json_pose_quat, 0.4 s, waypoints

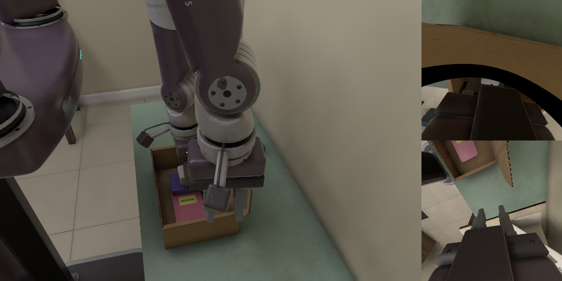R 357 -272 211, 0 0 -100, 99 -17 0, 32. L 336 -31 55, 1 0 -100, 1 -100 0, 41. Base. Camera 275 -558 596, 16 75 -64, 98 -22 -1
{"right": {"position": [0.357, -0.272, 0.211], "rotation": [0.002, 0.764, 0.645, 0.002], "gripper": 0.032}, "left": {"position": [0.336, -0.031, 0.055], "rotation": [0.000, 1.000, 0.006, 0.003], "gripper": 0.041}, "base": [0.000, 0.000, 0.000]}

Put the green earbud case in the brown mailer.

{"left": {"position": [0.336, -0.031, 0.052], "rotation": [0.003, 1.000, 0.006, 0.001], "gripper": 0.051}}
